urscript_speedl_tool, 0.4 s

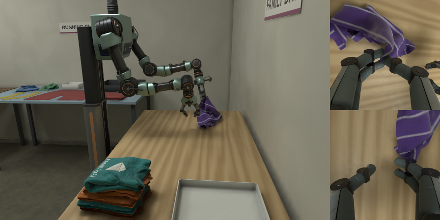R 142 462 1488, 12 89 43, 99 -9 -9, 34, tips 0 -26 146, 12 25 147, -12 25 147. L 247 412 1674, 17 92 -35, -12 -34 -93, 0, tips 0 4 141, 12 -7 144, -12 -7 144. Base. Camera 565, -1 28 96, 100 3 0

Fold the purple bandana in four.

speedl(in_tool([0.000, 0.000, 0.000, 0.00, 0.00, 0.00]), a=5) # right
rq_move(186) # right
set_thumb([0.000, 0.000, 0.000]) # right
set_index([0.000, 0.000, 0.000]) # right
set_middle([0.000, 0.000, 0.000]) # right
speedl(in_tool([0.056, 0.052, -0.158, -0.01, 0.18, 0.01]), a=5) # left
rq_move(255) # left
set_thumb([0.000, 0.000, 0.000]) # left
set_index([0.000, 0.000, 0.000]) # left
set_middle([0.000, 0.000, 0.000]) # left
set_base([0.000, 0.000, 0.000])
